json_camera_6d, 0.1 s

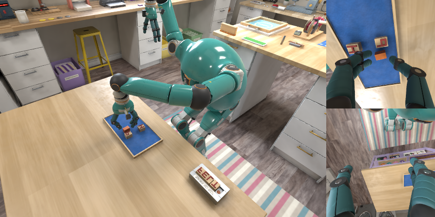R -71 -420 1057, -3 75 66, 53 57 -63, 126, tips 0 -75 146, 12 74 147, -12 74 147. L -173 76 862, -3 74 67, -92 24 -31, 39, tips 0 29 146, 12 -27 147, -12 -28 146. Base. Camera 686, 3 -75 -66
{"right": {"position": [-0.071, -0.420, 1.057], "rotation": [0.849, -0.330, 0.413, 0.528, 0.571, -0.629], "gripper": 0.126, "thumb": [0.000, -0.075, 0.146], "index": [0.012, 0.074, 0.147], "middle": [-0.012, 0.074, 0.147]}, "left": {"position": [-0.173, 0.076, 0.862], "rotation": [0.389, 0.626, -0.676, -0.921, 0.239, -0.308], "gripper": 0.039, "thumb": [0.000, 0.029, 0.146], "index": [0.012, -0.027, 0.147], "middle": [-0.012, -0.028, 0.146]}, "base": [0.000, 0.000, 0.000]}

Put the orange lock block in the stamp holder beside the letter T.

{"right": {"position": [-0.071, -0.420, 1.057], "rotation": [0.849, -0.330, 0.413, 0.528, 0.571, -0.628], "gripper": 0.126, "thumb": [0.000, -0.075, 0.146], "index": [0.012, 0.074, 0.147], "middle": [-0.012, 0.074, 0.147]}, "left": {"position": [-0.172, 0.085, 0.868], "rotation": [0.392, 0.625, -0.675, -0.919, 0.241, -0.310], "gripper": 0.039, "thumb": [0.000, 0.028, 0.146], "index": [0.012, -0.027, 0.147], "middle": [-0.012, -0.028, 0.146]}, "base": [0.000, 0.000, 0.000]}
